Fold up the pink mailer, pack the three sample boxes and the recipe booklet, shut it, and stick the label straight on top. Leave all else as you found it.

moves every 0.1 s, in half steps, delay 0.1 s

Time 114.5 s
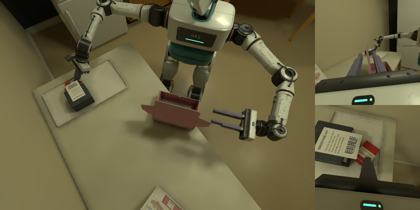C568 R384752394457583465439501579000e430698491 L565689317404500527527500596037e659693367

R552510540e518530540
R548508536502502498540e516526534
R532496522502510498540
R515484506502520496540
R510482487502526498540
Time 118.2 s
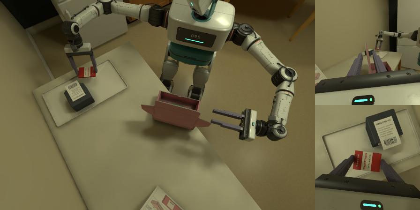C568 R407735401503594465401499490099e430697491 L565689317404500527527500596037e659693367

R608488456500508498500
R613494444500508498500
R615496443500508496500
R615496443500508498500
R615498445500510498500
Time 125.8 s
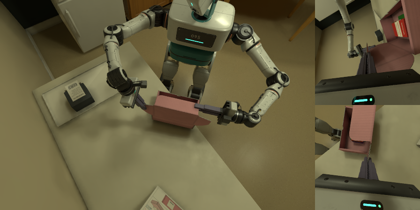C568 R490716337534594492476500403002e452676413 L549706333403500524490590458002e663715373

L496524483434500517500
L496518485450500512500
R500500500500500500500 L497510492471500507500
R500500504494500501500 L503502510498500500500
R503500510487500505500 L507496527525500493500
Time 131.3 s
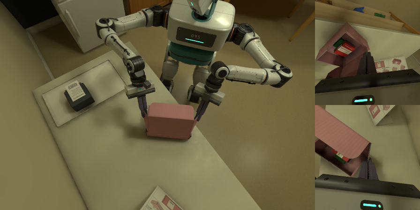C568 R490720324507581442404490474002e442677424 L552719321483581444590490458002e637680360

R505502456496552483500 L454508481500428518500
R504504462494546485500 L458510481496436518500
R502510486483528492500 L474516495485462512500
R499518508472508499500 L493524509473488505500
R498524520466500502500 L502530518468498502500
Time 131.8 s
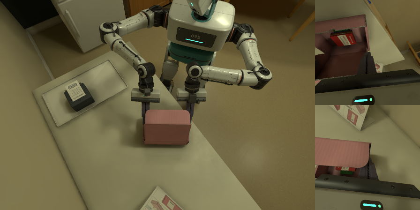C568 R491722318497572431400501506002e444679421 L544722319500572431600501500002e619680359

R500528520464500502500 L502534520464498502500
R500532518464500502500 L502536518462498502500e478496501
R500532516466500502500 L500534516464500502500e467478506
R499526512472500501500 L501530512472500501500e463478508
R499518506480500502500 L501522508478498501500e465488506
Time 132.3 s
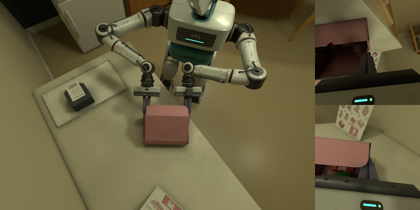C568 R491730323496543410400502505002e435693431 L544730323499544410600502500002e612679359

R500508502490500501500 L502514504e479492504
L502506502498500500500
hold
hold
L500500500500500500500
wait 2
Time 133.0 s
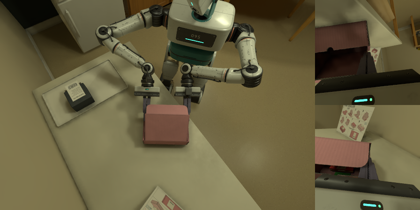C568 R491731324496538408400502505002e435696432 L544732324499539408600502499002e610677360

hold
L500500500500500500500
hold
hold
hold
L500500500500500500518
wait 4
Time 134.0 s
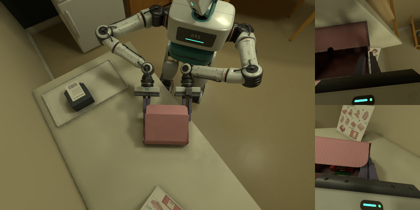C568 R491731324496539408400502505002e435695432 L544732324499539408600501499020e610677360

L500500514500498502500e492492503
L502500536e477480509
L500500552e468472513
L502498555500500500496e464470516
L524498537e488460515
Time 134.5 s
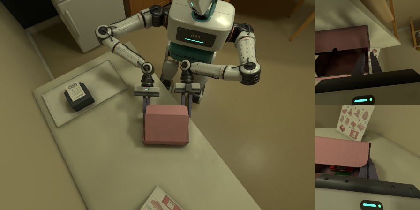C568 R491731324496539408400502505002e435695432 L544732332499539408600502499020e603672362

L557498509502500500492e526446515
L557496474516512500500e593440511
L530490447536530498497e664452511
L506484432548542499500e689478520
L494480431552548500500e661492532
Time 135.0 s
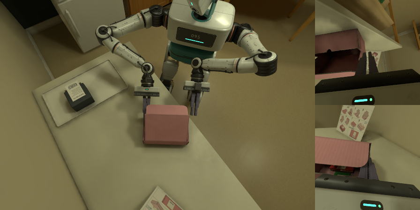C568 R491731324496539408400502505002e435695432 L554730328486554417599503486008e633660366

L491478435548548501500e605488536
L491476441542542503500e556494522
L492476445536536502492
L492478451534534502500e500542480
L489482456534534502500e478558465
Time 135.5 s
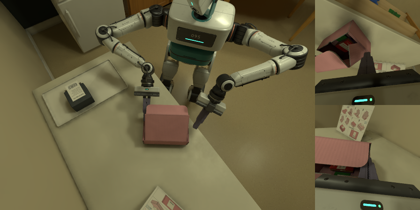C568 R491731324496539408400502505002e435695432 L553725311460581456587517453000e647662369

L482486464534534502500
L454492479524524503500
L420498495
R500500500 L403506505
L400510509
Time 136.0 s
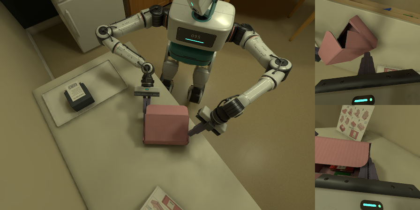C568 R491731324496539408400502505002e435695432 L539722305453587484575530441000e628670362

L420514513
R500500500498500500518 L444516518498500500500
L473510511
L489504505
hold
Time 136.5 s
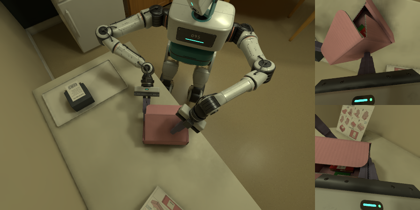C568 R491731324496539408400502505002e435696432 L524725308453587482576529441000e618670361

hold
hold
hold
R500500518
R501498542
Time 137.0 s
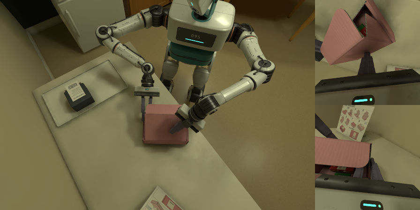C568 R491731325496539408400502505020e435696433 L523725308453586483575529441000e618670361

R502498553
R500498552500500500496
R472496535
R440494515502500500492e479486562
R447490506515494496500
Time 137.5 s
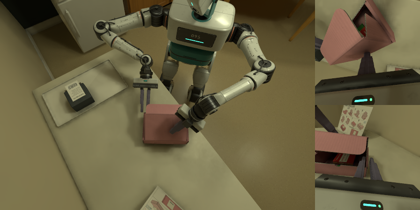C568 R485730336496539408400502505012e430695445 L523725308453586483575529441000e618670361

R477482505527488489500
R493476507536484486496
R499472508538484484500
R505470511538484482500e505472491
R511468513540482480494e509484473
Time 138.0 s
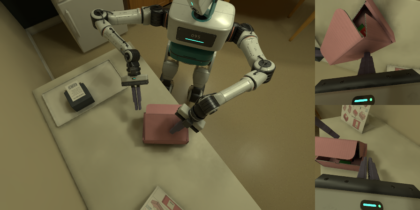C568 R482723338514565425401515494006e429685450 L523725308453586482575529441000e618670361

R512464515549478479500e515478453
R518458518553474476500
R536460518545478479500
R553472512534484486500
R574490502519490492500
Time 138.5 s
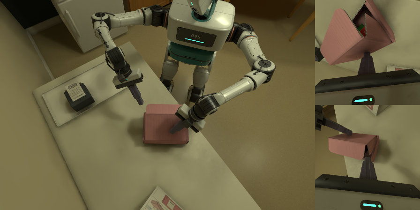C568 R489713342539584462408537486000e436679434 L523725308453586483575529441000e618670361

R593504495
R602512491e527486461
R597512493e528482463
R563508495
R522502499
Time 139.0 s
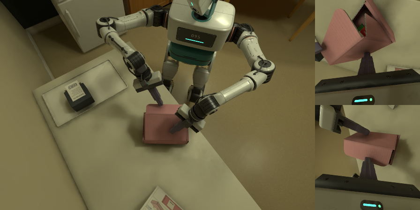C568 R513715341540584465409538486000e443675424 L523725308453586483575529441000e618670361

hold
hold
R498512500502500498500 L500502502
R496526500 L499504506
R497532506502498498500 L497506508
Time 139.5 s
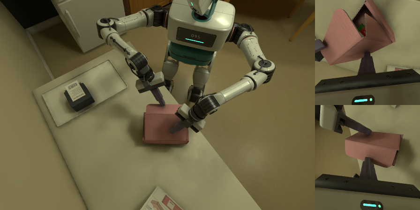C568 R513717341541584465409539486000e442677424 L523725309453586482575529441000e618670361

R499534512 L497508508
R499540508 L497510508
R498544498 L499508508
R499544490 L499508508
R498538484 L497506508
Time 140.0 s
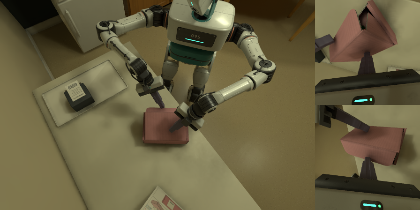C568 R513728341542584466409540485000e441682424 L523728311453586483575529441000e619670361

R498530482 L495506506
R498526484 L497506506
R499524490 L497508508
R498520496 L495508507
R498518498e498498504 L495508507
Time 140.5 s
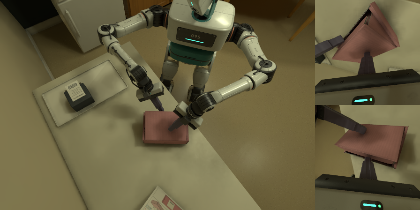C568 R513735338542584466409540485000e442685422 L522729313453586482575529441000e619671361

R498514498e498498504 L495508507
R500506498 L495510507
R500500500 L495514509
R495492511 L495516509
R491484523 L497516508
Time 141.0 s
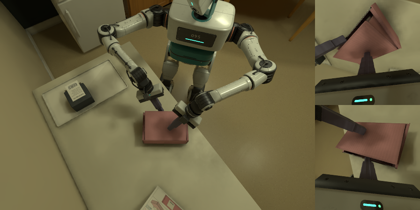C568 R512736339542584466409539485000e441685423 L521731314453586482576529441000e620671361

R489482527 L497516508
R485482526 L497518506
R465478520 L497520506
R442474512 L498520504
R433474506 L498522504
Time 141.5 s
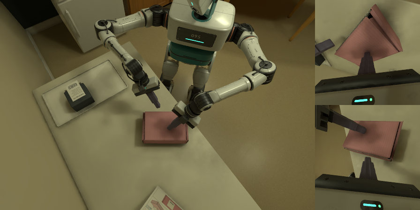C568 R504730345542584466409539486000e436684431 L521734315453586482576529441000e620672360

R437476505500500500500 L498522504
R461486504
hold
R500500500
hold
R492500503498498502510
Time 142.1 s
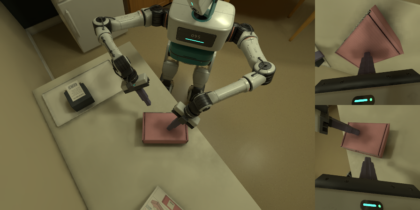C568 R495727346542584466409539485000e434684435 L521736315453586482576529441000e620673360

R452500519490488519500e486492537 L500494500
R407498538480476536518e476492566 L506480497500502500500
R386492545473470543500 L524472483496508500500
R384492545473470543509 L542476469494514499500
R386494543475470543500 L551480461494518499500
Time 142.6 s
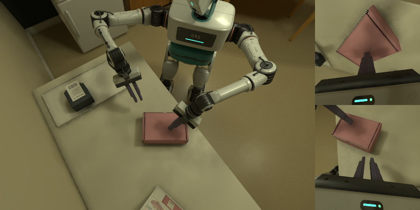C568 R475725354526586457407511464026e429685453 L524732313453586483573528438000e623672360

R388494546477470546503 L552480464494518499500
R386496545475470545500 L550480463492518499500
R386496543475470543500 L548482465492516499500
R388498544475470543500 L531490479496510500500
R390498544475470545500 L511498493e504496502
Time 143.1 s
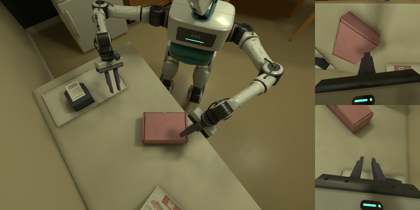C568 R443724366506580441426463443030e428692480 L538727303450585485562523425000e630675360

R388498544475470545500
R390498544475470543500e530526588
R395502542475470543500e532526576
R399502541475472541500e531526564
R405502539475474539500e525522545
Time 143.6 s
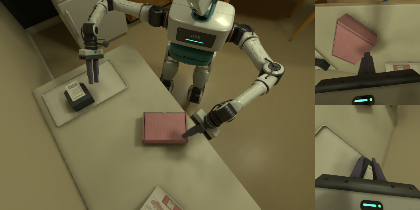C568 R414724377496563423467426442030e435699502 L538727303450586485562523425000e630674361

R411504538478474538500e520524533
R413506536480476538500e512528515
R413506536478476538500
R413506538478474538500
R420506535480476536500
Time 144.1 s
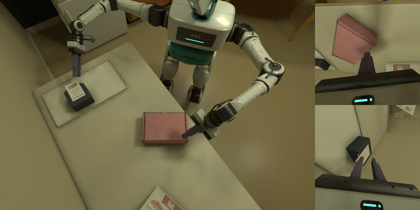C568 R389725388497543410508410457030e438706506 L538727303450586485562523425000e630674361

R453504521487486523500
R485500506
hold
hold
R503520494
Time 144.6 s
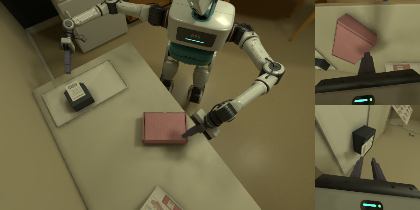C568 R380726392500536407524409466030e437708503 L538727303450586485562523425000e630674360

R503538488502500502500e500512496
R506544487e501524492
R506540487
R512524479
R520508470
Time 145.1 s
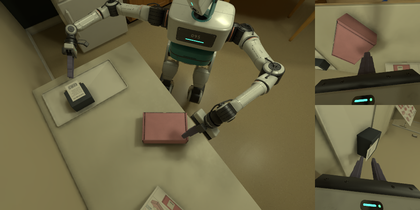C568 R381735388500536407524410465030e437711502 L538727303450586485562523425000e630674360

R524500466
R522500468
R512500481
R505498494
hold
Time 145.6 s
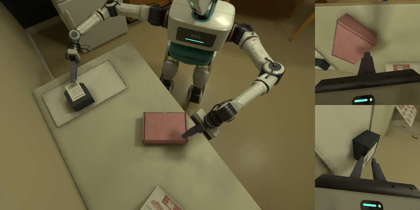C568 R386735381500536407525410465030e436710501 L538727303450586485562523425000e630674360

R500500500500500500470
hold
hold
hold
hold
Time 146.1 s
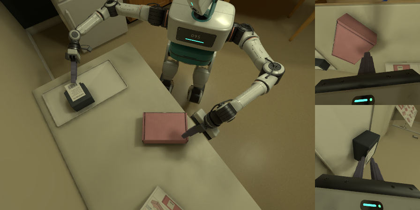C568 R386735381500536407524410465001e436710501 L538727303450586485562523425000e630674360

hold
hold
hold
R500490498
R502478496
R505470494
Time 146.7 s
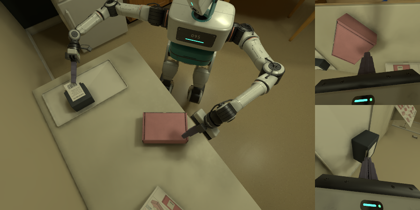C568 R387733381500536407524410465000e436709501 L538727303450586485562523425000e630674360

R505472493
R505470493
R505470494
R505470494
R503468494
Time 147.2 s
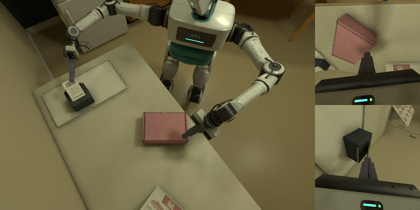C568 R388725379500537407524410465000e435707500 L538727303450586485562523425000e630674360

R503458494
R504448496
R513446493
R525454489500502500500
R551472476500508500500
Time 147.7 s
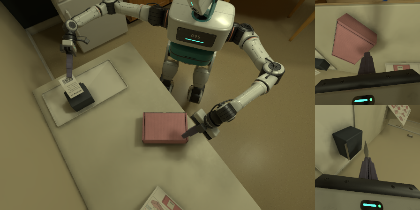C568 R391712377499537407524410464000e434704499 L538727303450586485562523425000e630674360

R574486466500512500500
R589494462500512500500
R591498460498512500500e502494504
R589498458498512500500e495492491
R586498453500510500500e487486476
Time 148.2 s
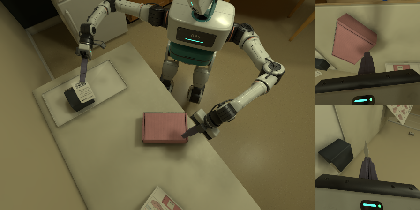C568 R414710367488536408521410462000e435703501 L538727303450586485562523425000e630674360

R583500447500510498500
R579502441500512498500
R576502436500512500500
R572500434498512500500
R572502434498512500500
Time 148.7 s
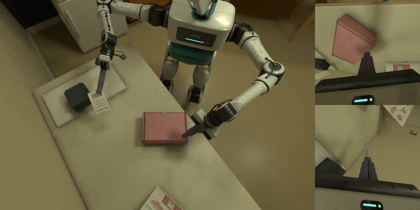C568 R436710350479536409516410460000e428693483 L538727303450586485562523425000e630674360

R574504436500512500500
R577502444500512500500
R582502455500512498500
R590502468500512498500e521464384
R595502479500512500500e531464385
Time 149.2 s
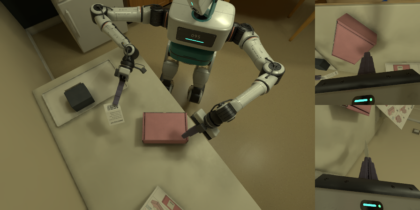C568 R459711337469537412511410458000e429682451 L538727303450586485562523425000e630674360

R596502485500512502500e543464384
R596504485500512500500e558470382
R597506483500512500500e570476383
R597506481500512500500
R597506479500512500500
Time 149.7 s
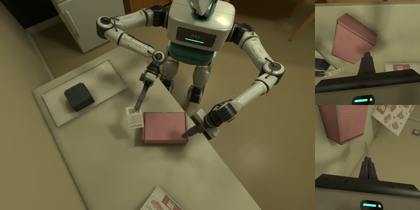C568 R486712332459536416507410458000e446675419 L538727303450586485562523425000e630674361

R597508479502512500500
R597508477500512500500e608498416
R595508475500512500500e611502428
R596510473500512500500e611508440
R589508476500510500500e612502454
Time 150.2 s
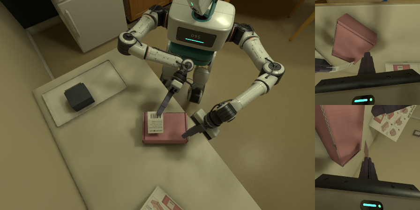C568 R512714326448536422501410457000e476675397 L538727303450586485562523425000e630674360

R556504486e569496478
R519500496500500500500
hold
hold
R500514500
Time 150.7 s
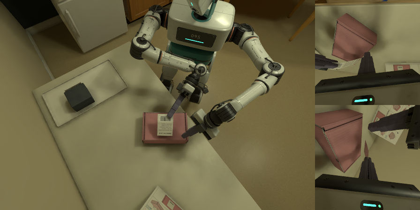C568 R520715324446536424500410457000e485675395 L538727303450586485562523425000e630674361

R500528500498500500500
R500536500
R500534502498500500500 L496500500
R500528504 L481502504
R499524508 L465504508
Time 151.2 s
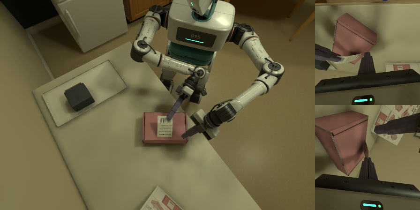C568 R520723324446535423500409458000e485680393 L537727303450586485562523425000e629674360

R501522510 L459506509
R501522512 L459506509498502502500
R499522510 L461508508
R499522510 L459508509
R499522508 L460510512
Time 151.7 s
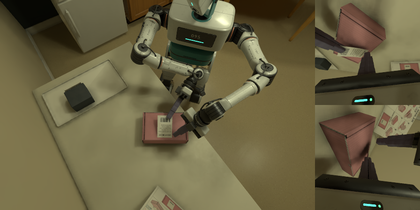C568 R519729327446535423500409458000e485683393 L525729306450585485561523424000e620675360

R501522506 L462512514
R502524504 L462514514
R500522504e502508498 L462516514
R500514502e504502498 L467518508
L472520503
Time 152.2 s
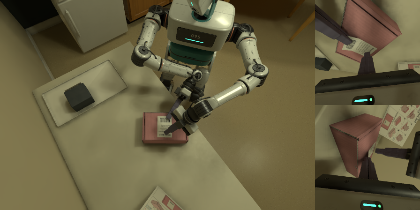C568 R520735328447535423500409458000e486686392 L515733309450585485561523424000e612676360

L482522500
R500500500500500500510 L494520499
R500496500500500500508 L500512500
R500494500500500500514
R500494500
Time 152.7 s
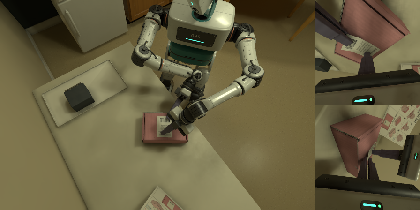C568 R520734328447535423500409458010e486685392 L513736309449585485561523424000e610678360

R502494502
R512488517e514480500
R524482533e522462501
R528480539e528458501
R522480539e528458503 L500506502
